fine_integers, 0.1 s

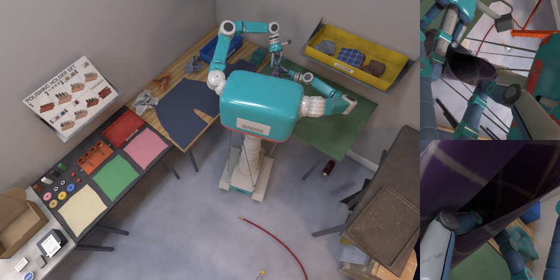R 421 -38 1061, 15 95 -27, 99 -16 -1, 10, tips 0 -12 123, 92 0 112, 0 12 123, -93 0 112. L 387 -28 1200, -50 -44 -75, -12 -82 56, 0, tips 0 -2 122, 83 0 119, 0 -8 128, -85 0 117. Base. Camera -792 -85 2350, 40 22 -89, 35 -93 -8
42073,-3837,106082,-15418,-13076,-11624,1046,0,-1211,12325,9229,0,11197,0,1175,12272,-9273,0,11163,38655,-2806,120046,24973,-3577,-6191,0,0,-239,12203,8346,0,11855,0,-841,12787,-8509,0,11749,0,0,0

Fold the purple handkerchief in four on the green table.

42058,-3833,106082,-15416,-13074,-11626,1046,0,-1159,12331,9547,0,10870,0,1163,12274,-9526,0,10918,38658,-2801,120048,24974,-3578,-6191,0,0,-1511,11335,8445,0,11820,0,2069,10952,-8505,0,11762,5,0,-4
